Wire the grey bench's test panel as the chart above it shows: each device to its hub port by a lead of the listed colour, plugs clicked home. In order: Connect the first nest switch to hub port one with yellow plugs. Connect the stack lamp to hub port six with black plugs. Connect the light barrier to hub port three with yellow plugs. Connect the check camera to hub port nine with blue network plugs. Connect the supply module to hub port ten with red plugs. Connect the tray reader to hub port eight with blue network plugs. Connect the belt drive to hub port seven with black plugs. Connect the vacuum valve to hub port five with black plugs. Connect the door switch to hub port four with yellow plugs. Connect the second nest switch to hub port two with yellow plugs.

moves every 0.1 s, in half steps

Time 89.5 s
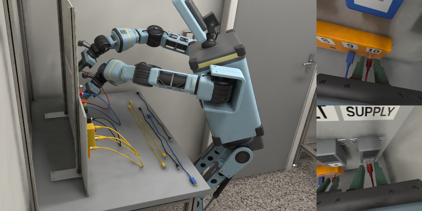C527 R397665660432573496467474591024e501617699 L408694627438575477466500594024e493634585

R528486506 L529484510
R541482511500502500500 L545474517500498500500
R549482515 L559470520
R559482516498504500500 L574462525500496500500
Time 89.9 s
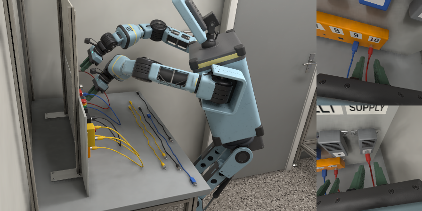C527 R406661663432573497468474591024e505611708 L419688631438575477465500594024e493626582

R567482520498508500500 L586458526500492498500
R572488521498514500500 L595460518500490498500
R574494521498518500500e530464536 L599466506500488498500
R573506519496524500500e528468528 L593474486500484498500
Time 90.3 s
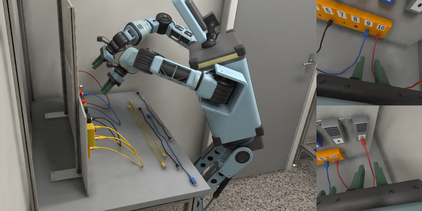C527 R422658667431572503479476595024e512603719 L440680634440575473458500591024e494616580

R571514519496530502500 L586484468500482498500
R567522520496538502500 L579494449500480498500
R567528518494544500500 L574504431500478498500
R569534514494548500500 L567512413500476498500e499480448
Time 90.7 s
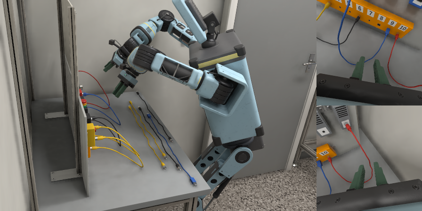C527 R438663671433572520508480598024e515599722 L457679621445576465445499584024e494609572

R569538514494550502500 L562518404500476498500e498484442
R565538514496548502500 L560518404500476498500
R561538512496544502500 L556520410498478498500
R553528509496540502500 L545516425498480498500
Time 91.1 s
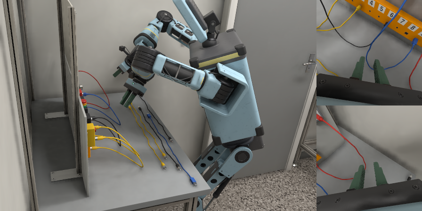C527 R452671674442571539542484590024e513600717 L469683602451576456433499574024e494607559

R545524507496532500500 L538512437500484498500
R534518506496524500500 L529510452500488498500
R524514504498518500500 L522508465500490500500
R512508501500510500500 L513504481
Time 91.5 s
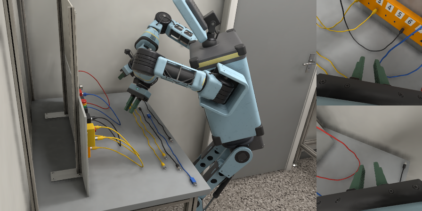C527 R458675674449572547556486582024e511601715 L475685592455576453427499568024e495607551

hold
hold
R500500502
hold
hold
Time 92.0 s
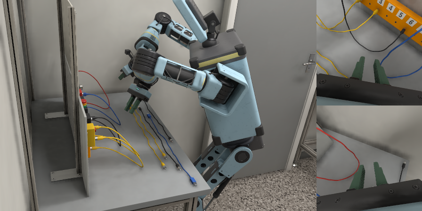C527 R459675675449572548557486581024e511601714 L475685592456576452426499568024e495607551

B499498505
B495494519
B490488537
B486483550
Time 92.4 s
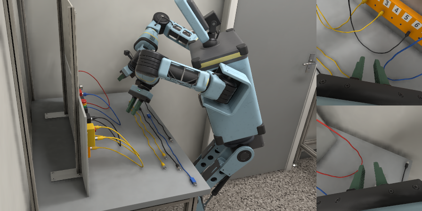C527 R458675669447572545552486584024e508601712 L479685588459576450423500563024e501607548

B484480554
B486482549
B490487536
B495494518
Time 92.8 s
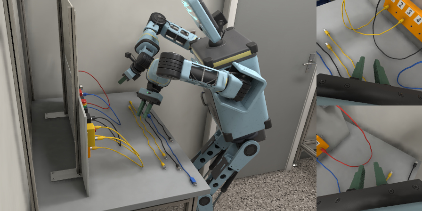C527 R459675658441572536539486591024e502601707 L492685580466576444414499552024e519607543

hold
hold
hold
hold
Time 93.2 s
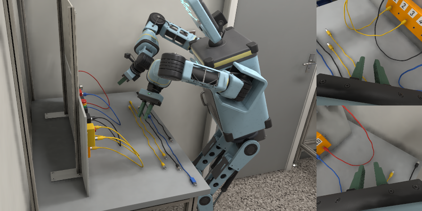C527 R459675656440572536538486591024e502601706 L492685579466576444414499551024e520607542

hold
hold
hold
R507504497500504500500 L510502487500496500500
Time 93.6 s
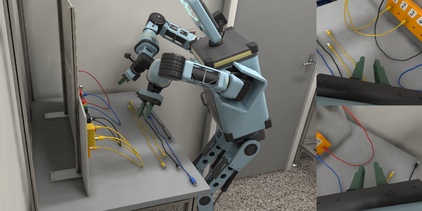C527 R459675656440572536538486591024e502601706 L492685579466576444414499551024e520607543

R517508494498508500500 L522504473500492500500
R525512492498512502500 L533506456500488500500
R530516488498516502500 L542508445500484500500
R537520485498520502500 L552510433500480500500
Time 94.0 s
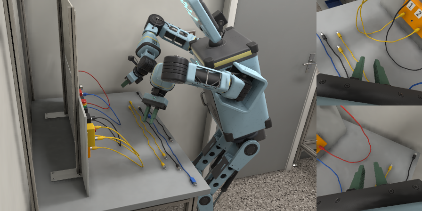C527 R465678654444572541548488587024e501603702 L500687568472576441409499542024e523607536

R545522484496524501500 L560510422500478500500
R553528481496528501500 L568514409500474498500e543504427
R558530478495530503500 L571516401500470498500e552508423
R560532476493532503500 L571518397500470500500e565512412
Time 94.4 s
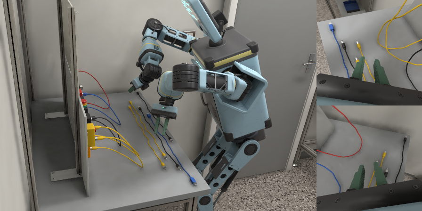C527 R477684650452573549566493575024e499607693 L515690548485576437403499522024e532609519

R560532476494532501500e495526453 L572520395500470500500e578516410
R562534479496532501500e502508442 L570520395500468498500
R560528476495532503500e506500442 L566516394500468500500e606528412
R558538478494532501500e501522454 L567526401500472498500e616562414
